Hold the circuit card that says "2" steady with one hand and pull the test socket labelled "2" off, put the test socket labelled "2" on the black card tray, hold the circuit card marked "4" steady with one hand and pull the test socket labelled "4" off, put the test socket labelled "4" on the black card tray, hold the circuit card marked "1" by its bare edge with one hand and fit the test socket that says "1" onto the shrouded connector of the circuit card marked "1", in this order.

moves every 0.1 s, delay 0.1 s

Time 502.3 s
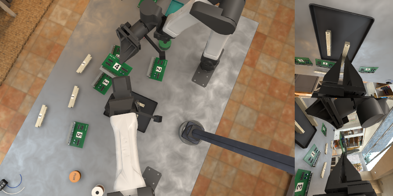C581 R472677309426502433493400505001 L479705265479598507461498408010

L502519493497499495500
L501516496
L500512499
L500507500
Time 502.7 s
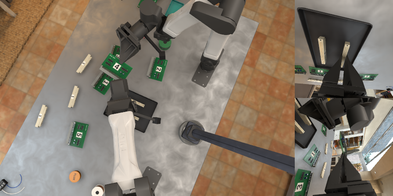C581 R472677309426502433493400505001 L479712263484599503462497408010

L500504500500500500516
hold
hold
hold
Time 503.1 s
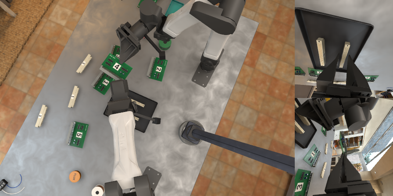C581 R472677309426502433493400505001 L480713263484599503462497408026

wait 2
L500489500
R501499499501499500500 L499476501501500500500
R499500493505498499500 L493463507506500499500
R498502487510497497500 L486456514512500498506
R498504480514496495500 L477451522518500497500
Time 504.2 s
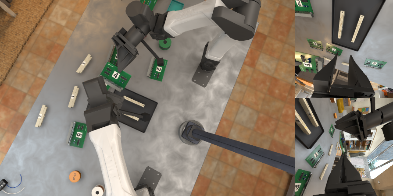C581 R471679300431523431486403481001 L469687273488594532462525411035

R499503484513496495500 L485475516514500499500
R499501490 L492486509508500499500
L497494504503501500503
L499497502501501500500
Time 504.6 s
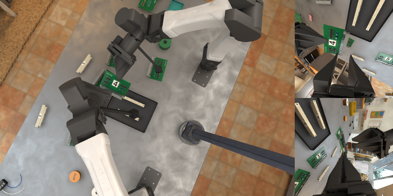C581 R471680294437540433481409464001 L463676279490587549463543418035

hold
hold
hold
L507510502500501501495
L512519503500502502500
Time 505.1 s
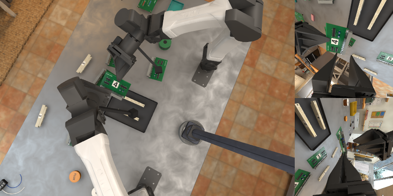C581 R471680294437540433481409464001 L462676280490586550462543418038

L511522504
L507519505500501501500
L504512504500501500500
hold
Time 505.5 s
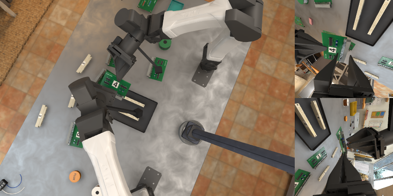C581 R471680294437540433481409464001 L466683281490586550460542419033

hold
hold
L500501501500500500480
hold
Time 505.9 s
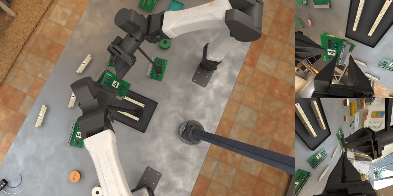C581 R471680294437540433481409464001 L466684282490586550459542419031

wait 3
L499501500500500500494
hold
hold
R499498501501500501519
R500497502
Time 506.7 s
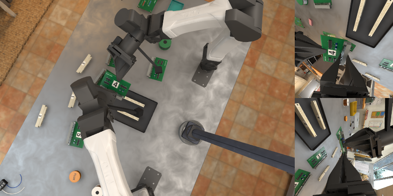C581 R471680294437540433481409464001 L466684282490586550460543419017

R504494510500499500500
R509491520501499498521 L500501498499501501500
R516491534507499495500 L497505491499504501500
R521494542513500492516 L494509483499509502500
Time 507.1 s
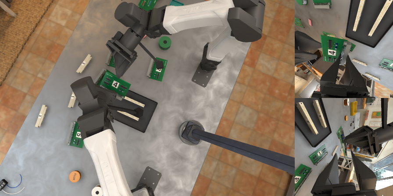C581 R473678299438542434480410462040 L466684281490586550459542419017

R521497538513500492500 L495512474498519505500
R517498530511500494500 L496514468497528507500
R510499517506499496500 L497515464496534508500
R504499507503500498500 L498515463496536508500
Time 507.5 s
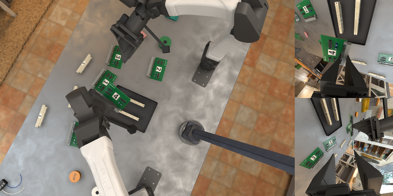C581 R480677312443557442472419448056 L464689271498588548436535432017

R501500502 L498517461496538509500
L498518461496538509500
L498519461496538509500
L499518461496538508500
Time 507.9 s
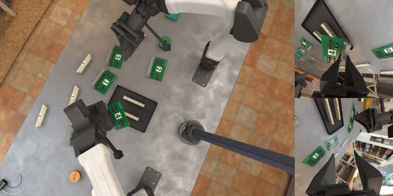C581 R480677313443559442471420447056 L464696256509591540408523468017

L500517459496538508500
L499516459496537508500
L499519463496535508500
L499523470496530507500
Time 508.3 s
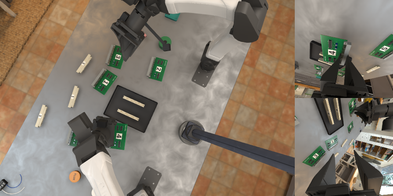C581 R480677313443559442471420447056 L463704240516595527403510520017

L501525481498519504500
L502525492
L501522498500502501500
L501517499
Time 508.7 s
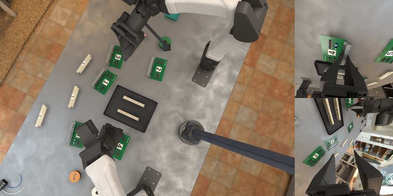C581 R480677313443559442471420447056 L464713235516596523407507536017

L500510499
L500504500500500500514
hold
hold
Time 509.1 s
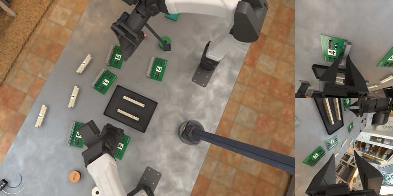C581 R480677313443559442471420447056 L464715235516596523407507536031

hold
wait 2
L500487501
L499476505
L495474523502502500500
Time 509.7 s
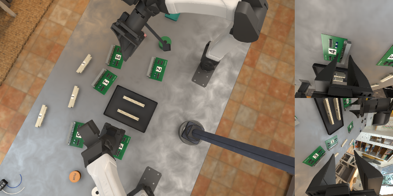C581 R480677313443559442471420447056 L464712235516596523407507536031

L491481544503503499503
L486491561504505500500
L482497569504505500500
L481500572505506500500
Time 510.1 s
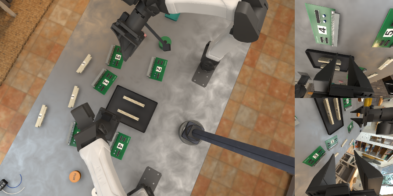C581 R480677313443559442471420447056 L459706252517595526409506540034

L481501574505506500500
L482501574505506500500
L483501573505506500503
L485500569505506499500
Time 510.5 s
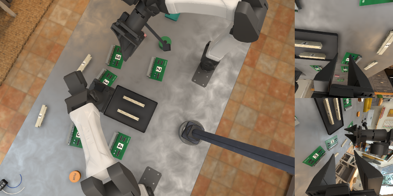C581 R480677313443559442471420447056 L451706283519593531412502548036

L485500564504506499500
L488500553503505499500
L491501539502503500500
L495501522501502500500
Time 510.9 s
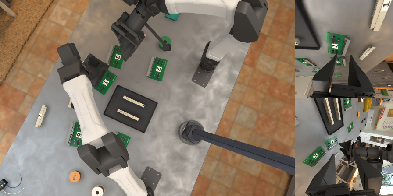C581 R480677313443559442471420447056 L446706302522592534415501553037

hold
hold
hold
L504508498499500498497
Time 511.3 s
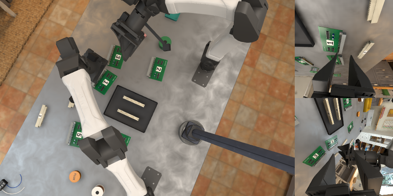C581 R480677313443559442471420447056 L445706305522591534416500554037

L508515496499499496500
L509519494498499495500
L507518495499500496500
L505515497
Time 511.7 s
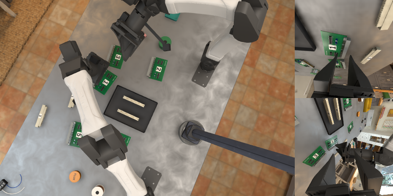C581 R480677313443559442471420447056 L448712304526591532415506553034

L503512499
L501507500
L500503501500500499479
L500502501
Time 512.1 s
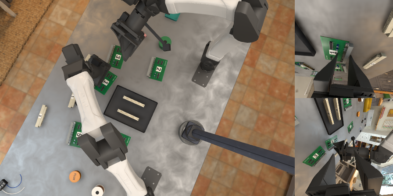C581 R480677313443559442471420447056 L448715303527591532416506553034

L501501501500500500500
hold
hold
L500502500499500500494
hold
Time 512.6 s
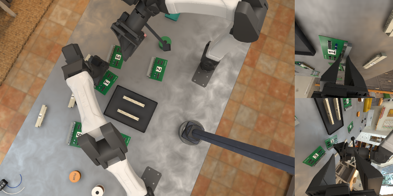C581 R480677313443559442471420447056 L449715304527591532416507553017

hold
L499489500
L499476500500498500500
L503468497501489498500
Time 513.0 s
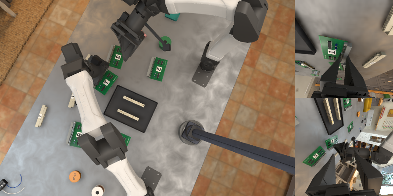C581 R480677313443559442471420447056 L448713304528591532416507553017

L508468492501478495500
L511472487502468492500
L512477484502462491500
L513480482502460490500
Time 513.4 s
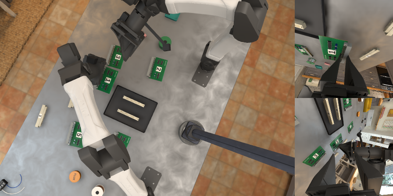C581 R480677313443559442471420447056 L451702300523588541404512526017

L514479482502459489500
L515479482503459489500
R500500499500500500503 L515480483503458489500
R497498492499501500500 L514481482502458490500
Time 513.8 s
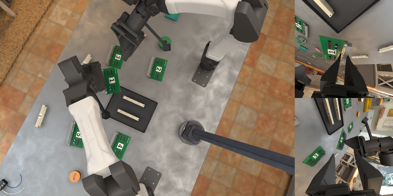C581 R480677313443559442471420447056 L457694294509584553406526476017

R493497485499502500506 L514481481502459490500
R489495477498504500500 L514482481502460490500
R486493473497505500500 L513483482502462490500
R487493474497504500500 L510486485502469492500
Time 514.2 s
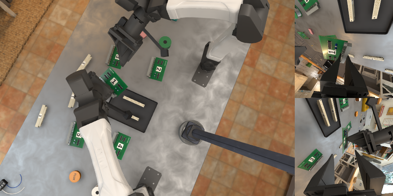C581 R477675307441557443470419450062 L462688287491583555435538434017

R490494479498503500500 L507489489502477495500
R494496488 L504494493501487497500
R497498495500501500503
hold
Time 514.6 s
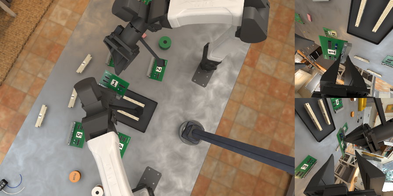C581 R474673300440556443468418453064 L464684283482583553458543420017

L500499500500499500500
hold
hold
hold
R497505499496501503480
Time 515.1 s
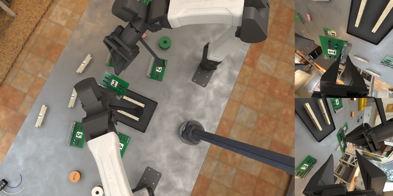C581 R474673300440556443468418453065 L464684283482583553458542420017

R494510496491501505467
R493515492488500506500
R492515489488500506489
R493512488
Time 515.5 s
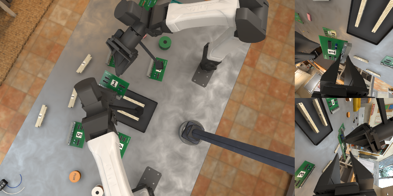C581 R472678297436544437473411464022 L464684283482583553458542420017

R493508490
R496504493
R498503496499500500500
hold
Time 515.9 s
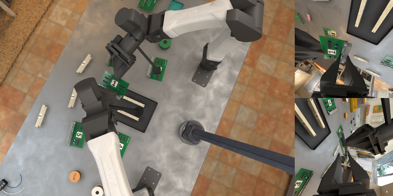C581 R470680294435542436474409466022 L464684283482583553458542420017

R500500500500500500478
R500500500
hold
hold
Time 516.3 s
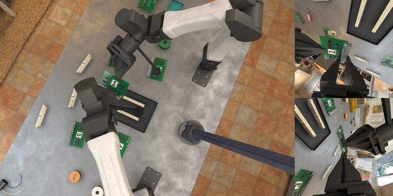C581 R470680294435542436475409467001 L464684283482583553458542420017

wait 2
L500499500500500500514
hold
R500500500500500500500
hold
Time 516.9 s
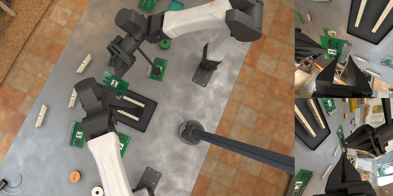C581 R470680294435542436475409467001 L464684283482583553458542420031

L498495497
L494486492500501501500
L484488488499508503500
L470502487498520507500
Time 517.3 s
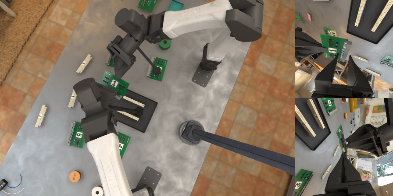C581 R470680294435541436475409467001 L463681282482583553457542420031

L460517487497530510503
L455526488496536512500
L452530489496538513500
L451531490496538513500
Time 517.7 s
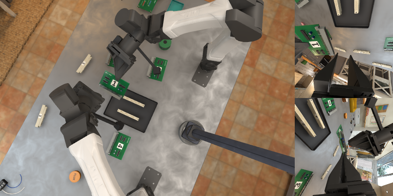C581 R470680294435541436475409467001 L448687277492584554425531441034

L450533490496538513500
L450533491496538512500
L451532491496537512503
L453530491496536512500
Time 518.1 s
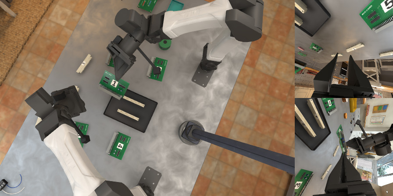C581 R470680294435541436475409467001 L430699273504587550402514483035

L460525491497531511500
L471519493497524508500
L482512495498516505500
L491506498
